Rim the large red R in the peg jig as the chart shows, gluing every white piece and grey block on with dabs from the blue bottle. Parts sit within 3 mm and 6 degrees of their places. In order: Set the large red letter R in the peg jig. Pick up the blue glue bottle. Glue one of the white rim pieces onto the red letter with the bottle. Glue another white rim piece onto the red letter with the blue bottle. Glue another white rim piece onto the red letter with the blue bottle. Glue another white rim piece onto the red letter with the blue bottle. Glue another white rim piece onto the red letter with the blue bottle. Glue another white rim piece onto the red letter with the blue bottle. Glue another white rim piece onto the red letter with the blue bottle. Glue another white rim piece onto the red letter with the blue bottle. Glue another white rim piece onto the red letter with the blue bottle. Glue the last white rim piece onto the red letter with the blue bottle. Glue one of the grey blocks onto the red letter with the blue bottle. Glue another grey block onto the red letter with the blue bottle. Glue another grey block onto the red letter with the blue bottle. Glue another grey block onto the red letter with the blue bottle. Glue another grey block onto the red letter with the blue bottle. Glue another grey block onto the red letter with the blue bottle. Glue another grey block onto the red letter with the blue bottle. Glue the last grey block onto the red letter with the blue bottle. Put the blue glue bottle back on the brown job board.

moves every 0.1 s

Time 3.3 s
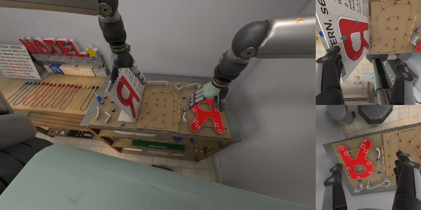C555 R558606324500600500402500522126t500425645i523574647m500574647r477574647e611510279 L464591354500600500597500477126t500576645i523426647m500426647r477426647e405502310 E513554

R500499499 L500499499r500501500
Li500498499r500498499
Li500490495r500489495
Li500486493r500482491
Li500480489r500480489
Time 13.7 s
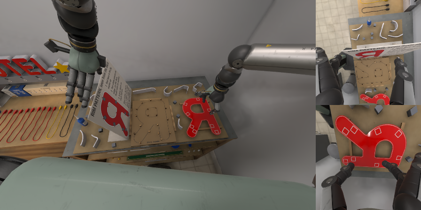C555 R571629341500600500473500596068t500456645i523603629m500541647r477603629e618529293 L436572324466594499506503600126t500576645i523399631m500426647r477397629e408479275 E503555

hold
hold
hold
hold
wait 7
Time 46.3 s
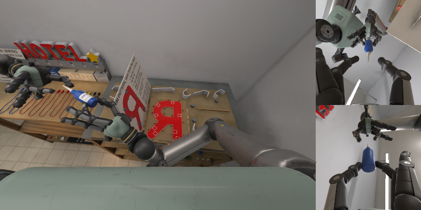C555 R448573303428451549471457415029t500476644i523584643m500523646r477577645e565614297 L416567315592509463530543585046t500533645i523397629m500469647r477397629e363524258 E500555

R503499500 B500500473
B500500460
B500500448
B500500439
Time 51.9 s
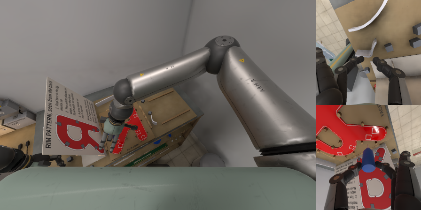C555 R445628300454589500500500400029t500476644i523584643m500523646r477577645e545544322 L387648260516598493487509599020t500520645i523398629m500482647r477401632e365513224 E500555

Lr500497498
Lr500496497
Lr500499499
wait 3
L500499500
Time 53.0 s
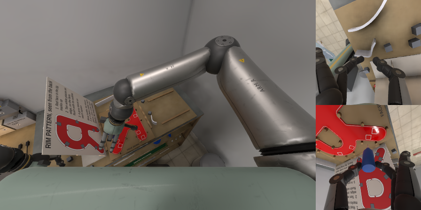C555 R445628300454589500500500400029t500476644i523584643m500523646r477577645e545544322 L386648260516598493487509599020t500520645i523398629m500482647r477398629e365513224 E500555

R508514508 L501507501
R507514506 L501511502501501501500
R503507502 L501513503
R501497499 L500514501
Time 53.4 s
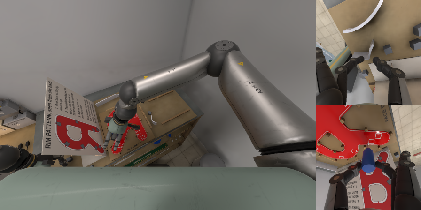C555 R447633302454589500500500400029t500476644i523584643m500523646r477577645e547547322 L386652262515599494487508599020t500520645i523398629m500482647r477398629e362517226 E500555

R500487499 L500513499
R501482507500500499500 L501510498
R502483516e502485499 L501506499
R502496521500500499500 L501502500
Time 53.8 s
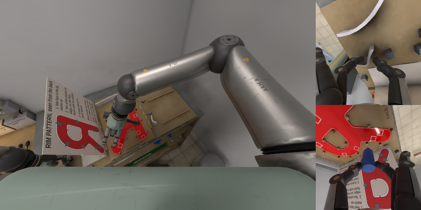C555 R447627306455589500500500400029t500476644i523584643m500523646r477577645e548542323 L386657262515599494487508599020t500520645i523398629m500482647r477398629e361522228 E500555

R502509520500500498500
R501509511
hold
L501499498
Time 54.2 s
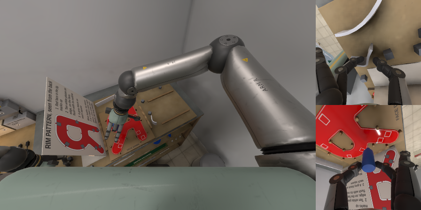C555 R447630312456590499500499400029t500476644i523584643m500523646r477577645e548543322 L386658262515599494487508599020t500520645i523398629m500482647r477398629e361522228 E500555

hold
hold
hold
R501503499 Lt500499500m500502500
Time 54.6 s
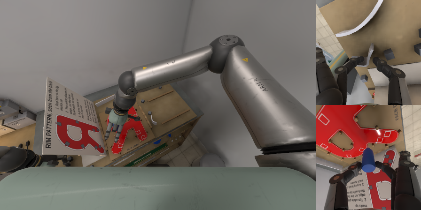C555 R447630312456590500500500400029t500476644i523584643m500523646r477577645e548543322 L386658262515599494487508599020t500520645i523398629m500482647r477398629e361522228 E500555

R500506498 Lt500495500m500505500
R500507498 Lm500505500
R501505498 Lm500506500
R502497499 Lt500495500m500506500
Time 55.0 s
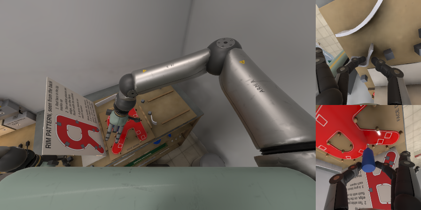C555 R447633311456590500500499400029t500476644i523584643m500523646r477577645e547545322 L386658262515599494487508599011t500516645i523398629m500487647r477398629e361522228 E500555

R500489500 Lm500506500
R493490502 Lt500496500m500506499
R486495504 Lt500495500m500506499
R483498505 Lt500499500m500502499
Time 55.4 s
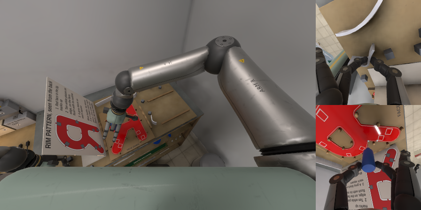C555 R443630313456590500500500400029t500476644i523584643m500523646r477577645e544544322 L386657262515599494487508599002t500512645i523398629m500492647r477398629e360522228 E500555

R485499505 Lt500497498i500502502m500507497r500502502
R491499503 Lt500495497i500506505m500511495r500506505
Lm500510495
Lt500494498i500506505r500506505
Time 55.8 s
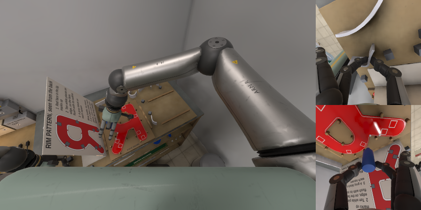C555 R439630315456590500500500400029t500476644i523584643m500523646r477577645e541544321 L386658262515599494487508599001t500512644i523402633m500493646r477402633e361522228 E500555

Li500506505m500509496r500506505
Li500506505r500506505
Li500506504r500506505
R501500499 L501498499
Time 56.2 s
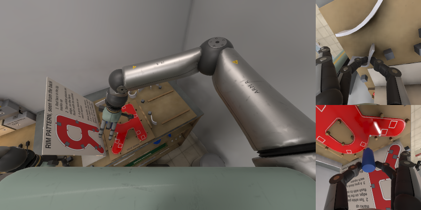C555 R439630315456590500500500400029t500476644i523584643m500523646r477577645e541544321 L386658262515599494487508599001t500512645i523409638m500493646r477408638e361522228 E500555

R501503499 L501487499i500503502
R501506500 L501474499i500505503
R502507499 L501462499
R502505499 L501455501501500499500
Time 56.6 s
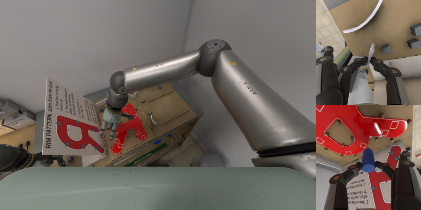C555 R439633315456590500500500400029t500476644i523584643m500523646r477577645e541546321 L386648262515599494487508599001t500512645i523414642m500493646r477412641e365513225 E500555

R502496499 L499450505502501496500
R501486499 L497447510504501494500i500502501r500499499
R501477499 L494445515506501491500
R504470500 L493443519508501489500e523484472
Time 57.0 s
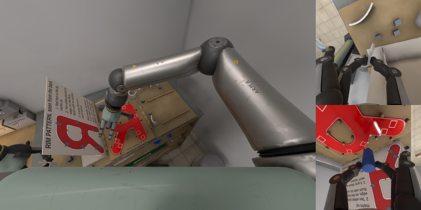C555 R439628315456590500500500400029t500476644i523584643m500523646r477577645e541543321 L384625266523597499489503599001t500512645i523416643m500493646r477414642e376498214 E500555

R517466506e518477501 L492441522509502489500i500502501e513503465
R532467513e533477502 L492441522509502489500e500522464
R548480520e548487503 L494441522509502488500e493527473
R556494523e554497502 L498442525509502488500e491522487
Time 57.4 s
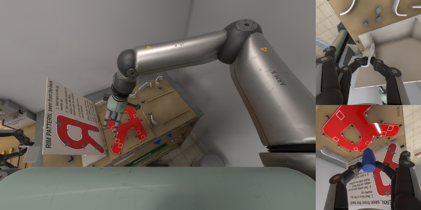C555 R451615320456590500500500400029t500476644i523584643m500523646r477577645e555535322 L381599276539591511491492599001t500512645i523418643m500493646r477416643e380503200 E500555

R549501519e545501500 L508445530509502489500i500502501e491515498
R534502513e530500498 L519452534508503491500e489511504
R518501506 L533466535507504494500e486514509
L545480534506504496500
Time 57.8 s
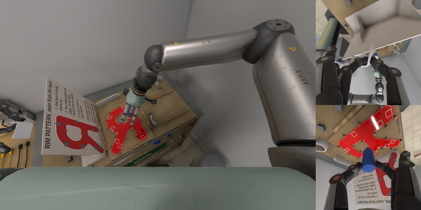C555 R466616326456590500500499400029t500476644i523584643m500523646r477577645e569535322 L389578290550584520494481598000t500512645i523419644m500493646r477416643e375509199 E500555

L553492533504504498500
L557500531503504501500
L557512529501505503500e476515540
L554522526500505505500e479510551
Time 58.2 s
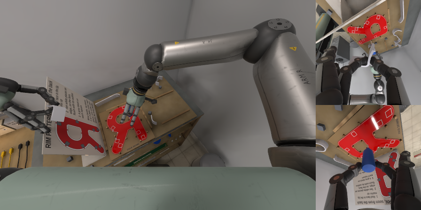C555 R466616326456590500500500400029t500476644i523584643m500523646r477577645e570535322 L412579304551584519501478597000t500512645i523419644m500493646r477416643e366516211 E500555

L541530518498504506500e483510550
L527534510497503507500e486515547
L520535506497503507500e486528549
L515532503497503506500e490525543
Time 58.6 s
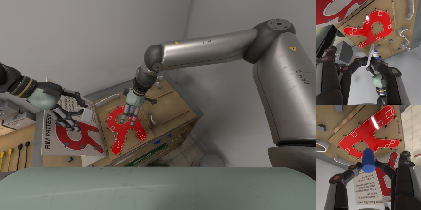C555 R466616326456590500500500400029t500476644i523584643m500523646r477577645e569535321 L425593310543589513508482598001t500512645i523419644m500493646r477416643e359524233 E500555

L510529500497502506500e497511533
L508527499497501506500
L508527499497501506500
L508530499496502506500
